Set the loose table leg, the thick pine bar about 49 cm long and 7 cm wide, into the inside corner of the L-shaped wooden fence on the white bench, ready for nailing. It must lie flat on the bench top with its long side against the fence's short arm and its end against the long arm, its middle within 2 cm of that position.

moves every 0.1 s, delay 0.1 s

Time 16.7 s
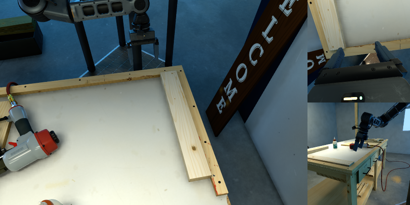C553 R494664430507595468402500480094e400608443

done
